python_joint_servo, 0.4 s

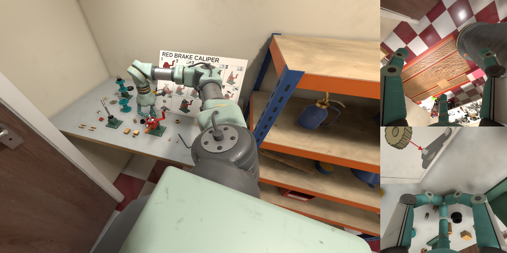R joints 68 72 -69 87 -132 109 52, 454 -519 6, 0 0 -100, -28 96 0, 4, tips 0 -10 132, 9 5 133, -9 5 132. L joints -11 119 30 123 -91 106 -81, 326 357 242, 0 0 -100, 0 -100 0, 142, tips 0 82 147, 71 -41 147, -71 -41 147. Torso joints 316. Base. Head -68 46. Camera 54 -76 503, 26 -65 -72, -93 -37 0
right.servo_j([1.189, 1.255, -1.204, 1.510, -2.296, 1.903, 0.913])
right.gripper.move(0.004)
right.move_thumb(0.000, -0.010, 0.132)
right.move_index(0.009, 0.005, 0.133)
right.move_middle(-0.009, 0.005, 0.132)
left.servo_j([-0.184, 2.082, 0.517, 2.151, -1.582, 1.848, -1.407])
left.gripper.move(0.142)
left.move_thumb(0.000, 0.082, 0.147)
left.move_index(0.071, -0.041, 0.147)
left.move_middle(-0.071, -0.041, 0.147)
torso.move(0.316)
base.move(0.000, 0.000, 0.000)
head.move(-1.192, 0.800)

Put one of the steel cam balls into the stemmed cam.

right.servo_j([1.211, 1.256, -1.207, 1.513, -2.303, 1.930, 0.902])
right.gripper.move(0.000)
right.move_thumb(0.000, -0.008, 0.131)
right.move_index(0.005, 0.003, 0.130)
right.move_middle(-0.006, 0.003, 0.131)
head.move(-1.190, 0.800)
